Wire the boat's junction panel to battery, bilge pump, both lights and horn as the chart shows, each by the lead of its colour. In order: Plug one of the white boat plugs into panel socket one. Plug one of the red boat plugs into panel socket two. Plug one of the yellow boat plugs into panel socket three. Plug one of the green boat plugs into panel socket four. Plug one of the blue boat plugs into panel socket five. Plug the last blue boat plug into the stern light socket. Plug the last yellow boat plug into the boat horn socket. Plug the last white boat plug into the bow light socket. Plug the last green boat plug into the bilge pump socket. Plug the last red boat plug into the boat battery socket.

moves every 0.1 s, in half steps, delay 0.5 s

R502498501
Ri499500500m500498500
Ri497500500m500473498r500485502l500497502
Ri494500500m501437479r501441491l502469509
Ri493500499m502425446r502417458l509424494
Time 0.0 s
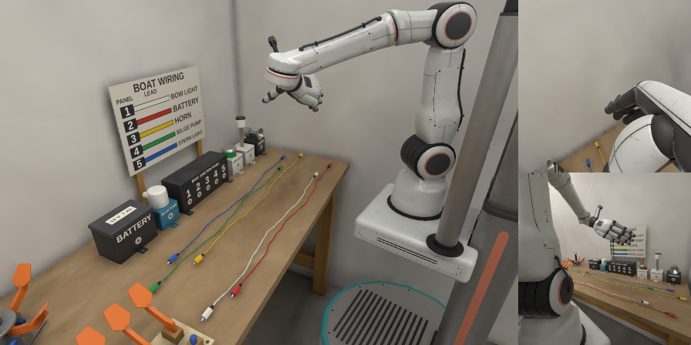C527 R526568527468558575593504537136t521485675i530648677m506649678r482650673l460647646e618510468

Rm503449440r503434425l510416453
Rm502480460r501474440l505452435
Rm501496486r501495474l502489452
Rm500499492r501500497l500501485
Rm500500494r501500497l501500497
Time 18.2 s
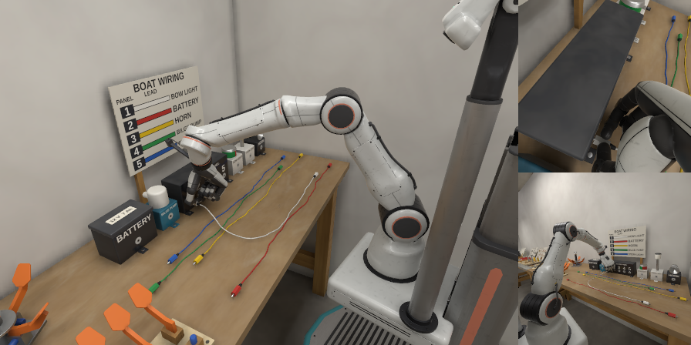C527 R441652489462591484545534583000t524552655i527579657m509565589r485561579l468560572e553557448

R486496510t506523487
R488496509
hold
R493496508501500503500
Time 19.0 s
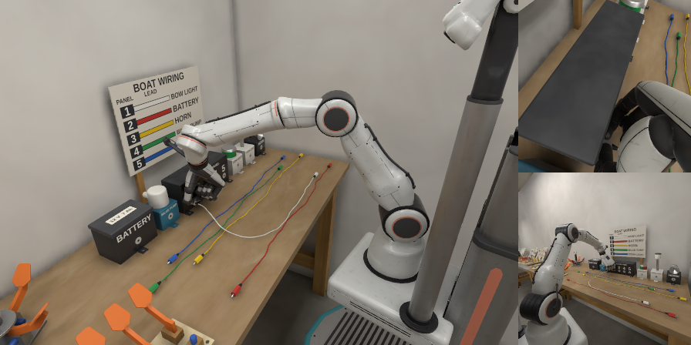C527 R439652489462591484548534581000t521553654i527579658m509565589r485561579l468560572e550558449

hold
Rt504518491i503482489
R502496501t501506497i501493497
R501498503t500499500i501500500l500500501
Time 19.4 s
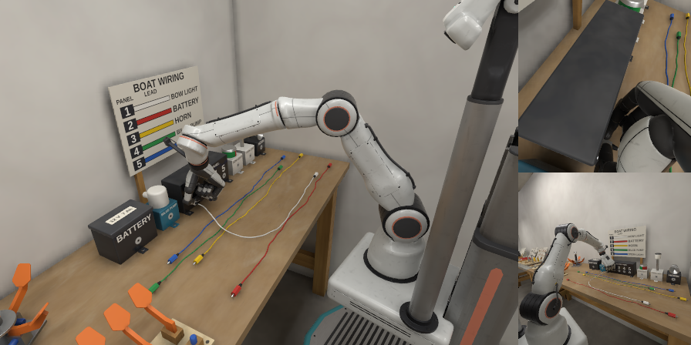C527 R439652490461591485548534581000t521553654i527579658m509565589r485561579l468560572e550558449

R499498502i501501500l500500501
Rt500498500i500502500l501500500
Rt500497500i500503500l501500500
Rt501494500i500507499m500499502r500499502l501499501
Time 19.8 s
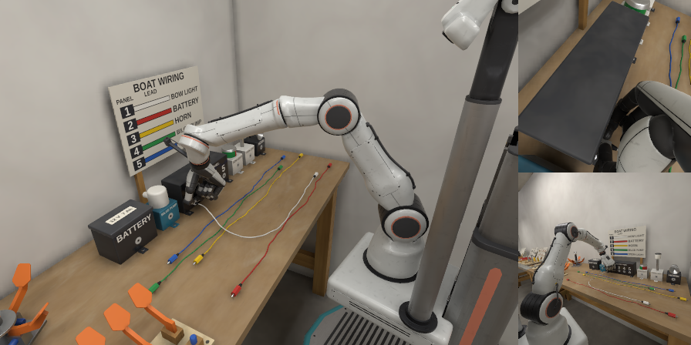C527 R439652490462591483544534583000t522553655i526579658m509565589r485561579l468560572e551557449

Rt502494500i499508499m500499508l501497506
Rt502497500i498505499m500499508r500497508l501498505
R504496499m500500509r500498505l501498508
R504496499t501500500m500499507r500498509l501500505
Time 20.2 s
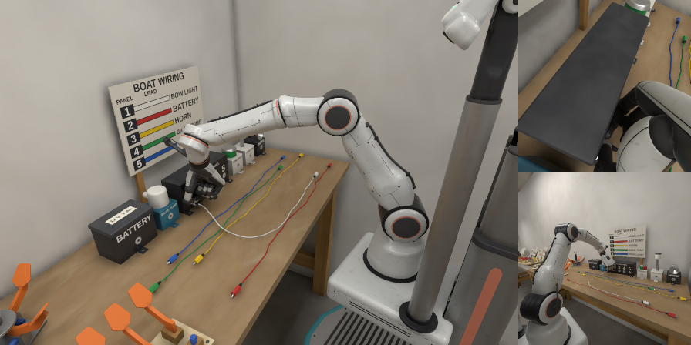C527 R439652490462591483544534583000t521551655i527581658m509565589r485561579l468560572e551558449

R504496499i500499500m500498506r500499507l500501504
Rm499499504r500499506l501500502
hold
Rl501499501
